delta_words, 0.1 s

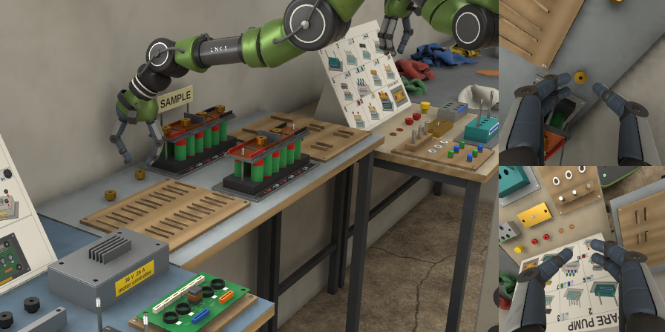R 404 405 1918, 0 100 -1, -76 -1 -65, 26, tips 0 -22 145, 12 21 146, -12 21 147. L -231 561 1468, -1 100 0, -100 -1 8, 32, tips 0 25 146, 12 -24 147, -12 -24 147. Base. Camera 1463, 1 37 93, 100 -2 0

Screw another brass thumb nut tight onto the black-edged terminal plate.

R right 0 close 1t500500500i500500500m500500500 L down 6 near 1 tipaway 0 close 1t500500500i500500500m500501500 B500500500
